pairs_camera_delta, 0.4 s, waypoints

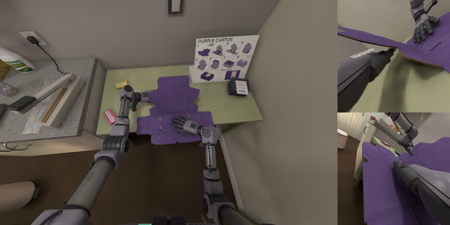R 100 125 791, -30 29 91, -81 -58 -8, 30, tips 56 104 74, 30 144 96, 5 153 102, -20 145 98, -44 122 85. L -84 -79 827, 44 17 88, -88 28 38, 29, tips 56 -104 74, 30 -143 97, 5 -153 102, -20 -145 98, -44 -121 87. Base. Head 0 66. Camera 1511, 0 -41 -91

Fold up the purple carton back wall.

R: position x=-3 y=-2 z=-1 rotation rx=-3.5 ry=+2.6 rz=-1.0 grip=-17 thumb thumb_x=+0 thumb_y=+0 thumb_z=+0 index index_x=+0 index_y=+0 index_z=+0 middle middle_x=+0 middle_y=-13 middle_z=+13 ring ring_x=+2 ring_y=-12 ring_z=+11 little little_x=+0 little_y=+1 little_z=-1 | L: position x=-7 y=-1 z=+3 rotation rx=-0.1 ry=+0.0 rz=+0.0 grip=-1 thumb thumb_x=+0 thumb_y=+0 thumb_z=+0 index index_x=+0 index_y=+0 index_z=+0 middle middle_x=+0 middle_y=+1 middle_z=+0 ring ring_x=+0 ring_y=+1 ring_z=+0 little little_x=-1 little_y=-1 little_z=-2
